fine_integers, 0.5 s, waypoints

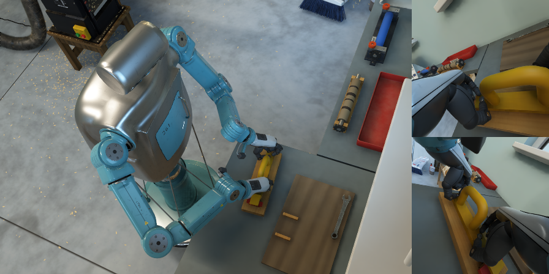R 472 -66 32, -8 16 -98, 82 58 3, 8, tips 18 31 106, 18 63 108, 6 43 72. L 468 76 32, 13 -12 -98, -82 -58 -3, 8, tips 18 -30 106, 18 -63 108, 6 -43 73. Base. Camera 740 -649 1473, -32 43 -84, 92 36 -16
47209,-6609,3201,-13753,-26603,-1650,762,1772,3057,10634,1766,6331,10803,628,4307,7209,46820,7626,3211,27348,-14209,2604,801,1769,-3026,10619,1762,-6349,10831,586,-4306,7334,0,0,0

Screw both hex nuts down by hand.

47214,-6713,3141,-16013,-25405,-1849,323,1782,3327,10555,1844,5715,10639,628,4391,7343,46888,7597,3168,26098,-16178,2536,390,1747,-3125,10655,1840,-5761,10777,576,-4329,7373,-1,3,-2
